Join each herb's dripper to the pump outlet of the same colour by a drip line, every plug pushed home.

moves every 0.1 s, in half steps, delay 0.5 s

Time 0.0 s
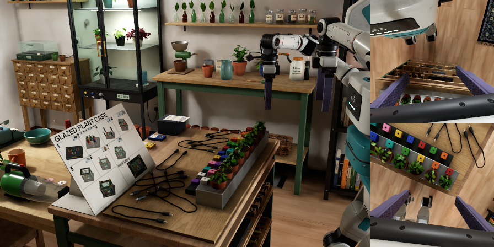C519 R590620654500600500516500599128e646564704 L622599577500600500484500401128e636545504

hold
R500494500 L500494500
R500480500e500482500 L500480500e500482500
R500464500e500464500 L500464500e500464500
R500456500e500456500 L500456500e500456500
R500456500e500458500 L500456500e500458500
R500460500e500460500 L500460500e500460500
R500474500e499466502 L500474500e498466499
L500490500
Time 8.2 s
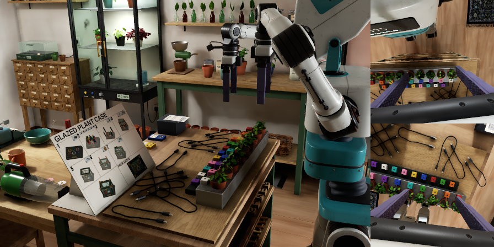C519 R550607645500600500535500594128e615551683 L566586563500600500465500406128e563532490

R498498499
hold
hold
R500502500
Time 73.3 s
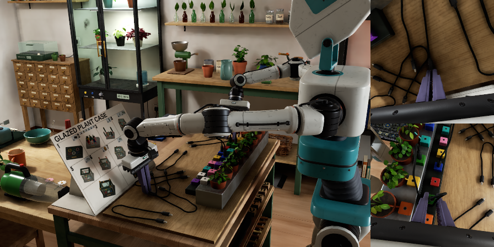C519 R551660654483588456407500536020e634592703 L465672563508598519434519427004e525590516

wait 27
R501496503 L500498500
R502490505 L500494500
R503478511 L500484500
R507466517 L500476500502502501500
R510450523 L500468500501506503500
R512438529e519472503 L503460499503510504500
R509426530 L504450500504516505500
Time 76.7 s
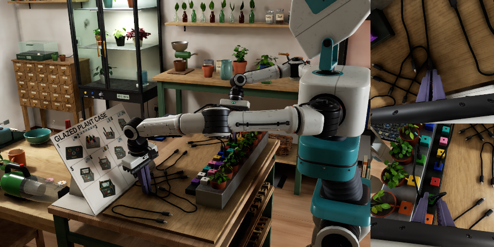C519 R551659655483588456407500536020e635591703 L465672563508598519434519427004e525590515

R504418522500500500540 L505444503505522507500
R498412508500500500540 L505436503506528510500e509458475
R490408497501500498540 L507428504507534513500e510458472
R483406482501500498540 L507422504508538515500
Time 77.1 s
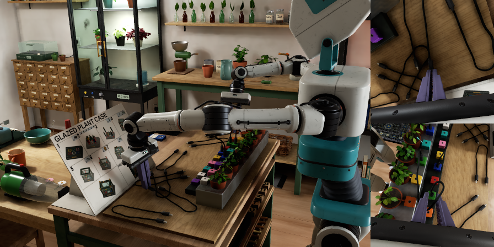C519 R553649660483588456407500536020e638587703 L465665563507598520431519430004e525586513

R474408468500500500540 L509420505509544518500
R470412462500500500540e455456478 L511418506509550521500
R470416462500500500540e457452475 L511416506508554523500
R475430466500500500540 L511418506509558525500
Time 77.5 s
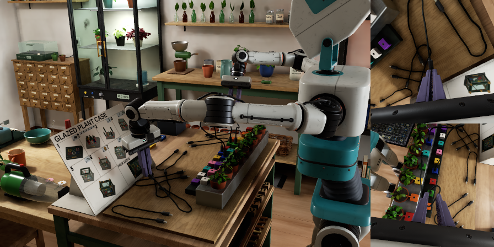C519 R553629663483588456407500536020e638581703 L467651564503597523417515447004e527578507

R478446473500500500540 L511420508508558527500
R484464483500500500524 L511418508507558529500
R490478488 L511418508507558529500
R497490494 L511420508505556530500
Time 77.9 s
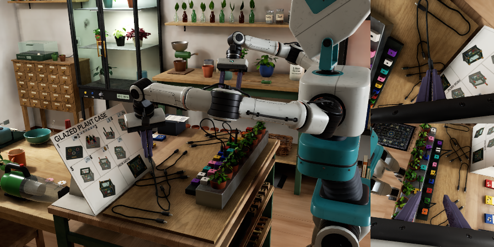C519 R546609655483588456407500536075e628571698 L469632565498596529402503483004e530571499

R499496497 L511420508504554531500
L512420507505554534500
L514420507505554534500
L517424511502554535500
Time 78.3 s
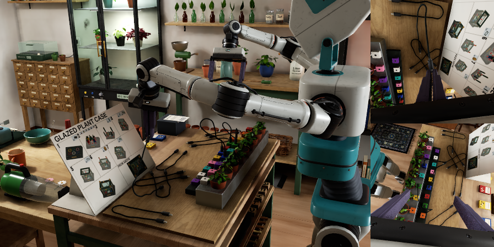C519 R543600650484588456407500536120e623567695 L471614566492592538406481527004e533567493

L519426512501552537500
L524428515501552537500
L527430517500550538500
L533434520499550540500e515480490
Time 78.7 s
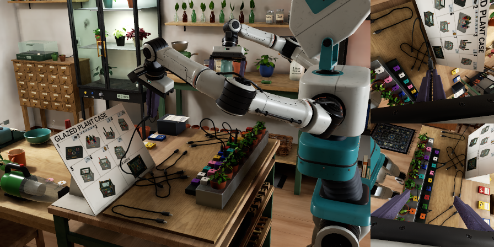C519 R543599650483588456407500536120e623567694 L474596568486588545433458561004e536563490

L536434521499550540500
L542436524496548541500
L544440528495546543500
L546442529496546546500
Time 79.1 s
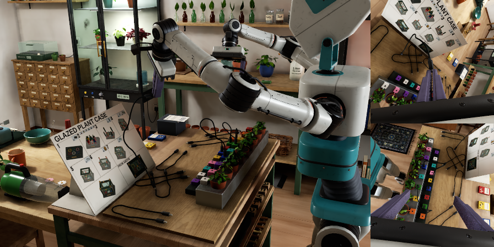C519 R543599650483588456407500536120e623567694 L479580571481583552476445580004e538560489

L550442529495546545500
L554446531495544545500
L555450533495542545500
L558454535495538540500
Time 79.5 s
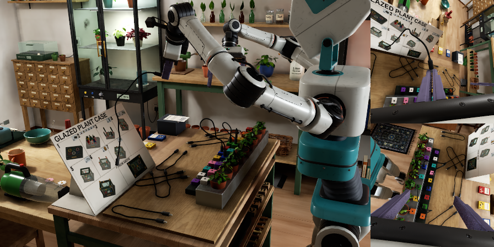C519 R543599650483588456407500536120e623567694 L488565576476577558525447581004e540556487

L564462536495534536500
L570468539495528531500
L573474541497524528500
L574482544497520523500e511476510
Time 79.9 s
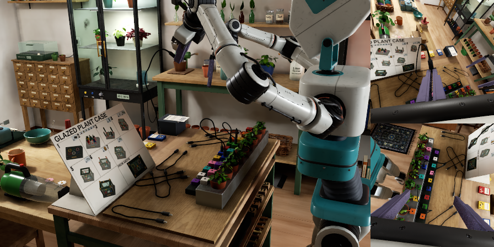C519 R543599650483588456407500536120e623567694 L500553583470570564566467567004e542554486

L572486543498516517500
L570492539498512512500
L564498536498508508500
L557502533500504504500
